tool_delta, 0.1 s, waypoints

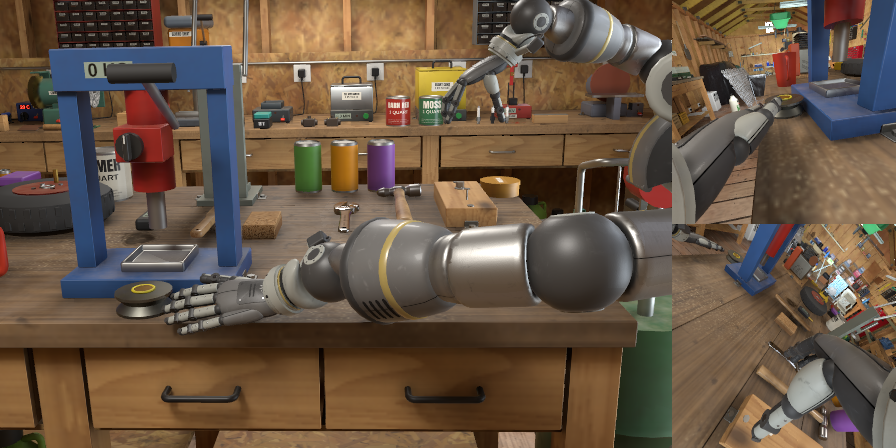R 254 149 1295, 0 100 0, -100 0 4, 81, tips 13 -10 103, 18 89 104, 3 90 105, -11 90 102, -24 88 86. L -153 377 906, -28 75 60, 96 24 14, 25, tips 47 -87 62, 22 -120 82, 3 -129 85, -15 -122 81, -33 -104 71. Camera 368, -1 26 97, 100 2 0

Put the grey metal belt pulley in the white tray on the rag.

R499500499500500500500 L491470502497502503499t500500500i500500500m501500500r500501501l500499500
